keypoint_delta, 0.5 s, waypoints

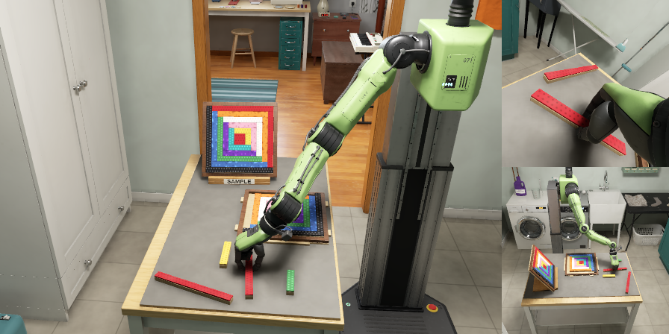R -4 917 1090, 1 100 -1, -100 1 -1, 8, tips 15 30 124, 16 63 125, 6 43 73, -10 40 66. Base. Camera 946, 0 47 88, 100 0 0

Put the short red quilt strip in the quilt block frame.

R508475504477501499494499496t501517495i502483494m500500495r500500494 B500500500
